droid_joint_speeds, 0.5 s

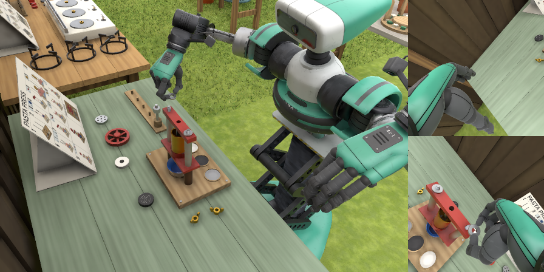R joints 104 61 -62 118 85 -84 35, 497 -164 1033, -3 4 -100, 93 38 -2, 10, tips 18 29 107, 18 64 108, 6 45 63, -10 43 56, -22 42 51. L joints 104 66 -29 91 86 -114 4, 459 398 1185, 0 0 -100, -95 30 0, 96, tips 15 12 123, 21 -106 124, 4 -106 125, -13 -107 122, -28 -104 102. Torso joints 159. Base. Camera 836 561 1592, -40 -63 -67, -86 51 3

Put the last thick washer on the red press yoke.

[0.04, -0.05, -0.12, 0.00, -0.12, 0.02, 0.21, 1.00, 0.000, 0.000, 0.000, 0.000, 0.000, 0.000, 0.000, 0.000, 0.000, 0.000, 0.000, 0.000, 0.000, 0.000, 0.000, 0.00, 0.00, 0.00, 0.00, 0.00, 0.00, 0.00, 0.00, 0.000, 0.000, 0.000, 0.000, 0.000, 0.000, 0.000, 0.000, 0.000, 0.000, 0.000, 0.000, 0.000, 0.000, 0.000, -0.001, 0.000, 0.000, 0.000]
